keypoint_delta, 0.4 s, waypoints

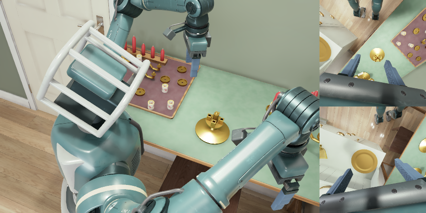R 247 568 356, 0 100 0, -20 0 98, 110. L 127 610 785, 1 100 0, -13 1 99, 63. Base. Camera 1040, 3 71 70, 100 -4 0

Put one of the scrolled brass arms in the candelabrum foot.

R500500500 L459581623522499470501499530 B500500500
